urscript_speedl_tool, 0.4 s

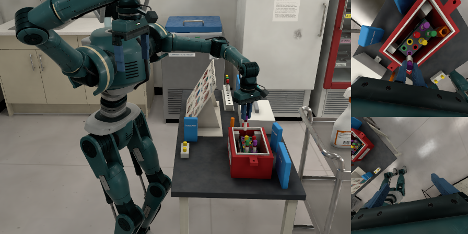R -126 309 952, 0 100 0, -48 0 -88, 110. L 287 683 1314, 0 100 0, -90 0 -44, 15. Base. Camera 880, -1 46 89, 100 2 0

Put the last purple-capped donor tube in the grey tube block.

speedl(in_tool([0.000, 0.000, 0.000, 0.00, 0.00, 0.00]), a=5) # right
rq_move(0) # right
speedl(in_tool([-0.006, 0.000, 0.053, -0.02, 0.00, 0.00]), a=5) # left
rq_move(234) # left
set_base([0.000, 0.000, 0.000])
